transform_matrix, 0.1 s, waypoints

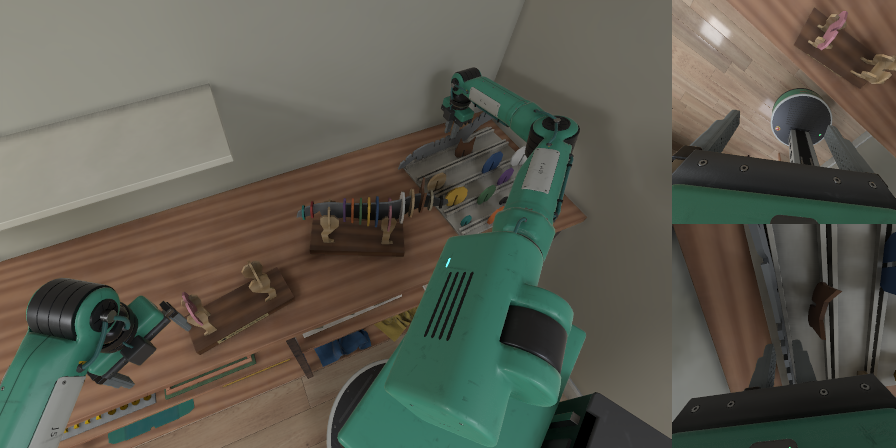R 433 -848 104, 0 -1 -100, -91 42 0, 22. L 477 252 381, -1 0 -100, 0 -100 0, 110. Base. Camera 122 159 994, 37 -41 -83, -78 -62 -4
right matrix: -0.419 -0.908 0.002 0.433 -0.908 0.419 -0.006 -0.848 0.004 -0.004 -1.000 0.104; gripper: 0.022
left matrix: 1.000 0.000 -0.010 0.477 0.000 -1.000 -0.003 0.252 -0.010 0.003 -1.000 0.381; gripper: 0.110
base: 0.000 0.000 0.000

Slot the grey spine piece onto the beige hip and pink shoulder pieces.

right matrix: -0.419 -0.908 0.002 0.434 -0.908 0.419 -0.005 -0.848 0.004 -0.004 -1.000 0.078
left matrix: 1.000 0.001 -0.002 0.477 0.001 -1.000 0.000 0.252 -0.002 0.000 -1.000 0.381
base: 0.000 0.000 0.001
